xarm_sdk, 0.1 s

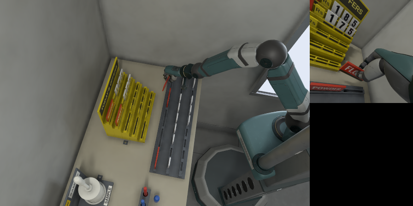R 495 432 125, 11 14 -98, 74 65 17, 0, tips 16 38 124, 17 54 125, 6 44 64. Base. Camera -200 691 1245, 45 -13 -88, -22 -98 3
arm.set_servo_cartesian([495.0, 432.4, 124.8, 170.0, -1.8, 131.6])
arm.set_gripper_position(0)
arm.move_thumb(15.9, 37.9, 123.7)
arm.move_index(17.2, 54.2, 125.4)
arm.move_middle(6.1, 44.1, 63.7)
base.move(0.0, 0.0, 0.0)

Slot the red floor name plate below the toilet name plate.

arm.set_servo_cartesian([451.5, 475.3, 132.2, 166.1, -3.6, 135.7])
arm.move_thumb(16.8, 46.8, 120.8)
arm.move_index(18.2, 44.9, 121.8)
arm.move_middle(6.1, 44.4, 63.2)
